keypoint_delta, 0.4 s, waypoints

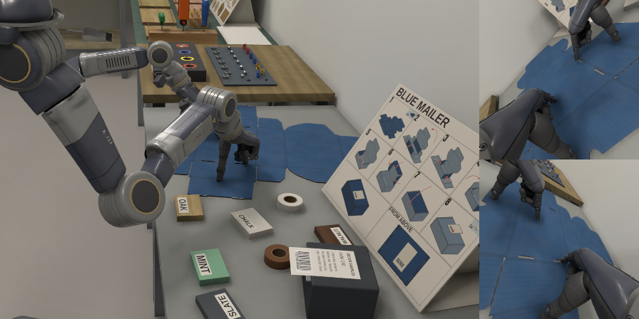R 27 636 1199, 0 100 0, 53 0 85, 70, tips 16 -12 123, 15 103 125, 6 44 74, -10 40 66, -21 39 60. L -70 636 1392, 0 100 0, -99 0 15, 72, tips 14 12 123, 15 -106 124, 7 -44 75, -10 -40 66, -21 -39 60. Base. Camera 649, 3 45 89, 100 -7 0

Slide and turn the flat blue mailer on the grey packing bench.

R495503480514499487485500511t497502500i500505498m500500500r500500500l500500500 L466504468502499485495501512t505499500i501503501m500500500r500500500l501500500 B500500500
